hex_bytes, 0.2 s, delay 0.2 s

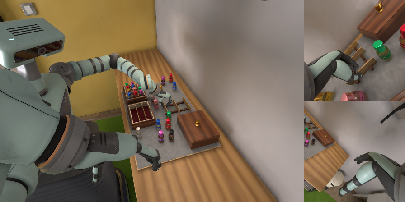R -63 266 137, 0 100 0, 96 0 27, 81, tips 13 -10 103, 18 89 104, 3 90 105. L 36 628 707, 0 100 0, -97 0 -25, 14, tips 13 -26 105, 18 -53 105, 4 -53 105. Base. Camera 685, -4 64 77, 100 7 0

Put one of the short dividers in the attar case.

8008008008008008000008008008008008008008008008007FE7F580C800800800D0D800800800800800800800800800800800800
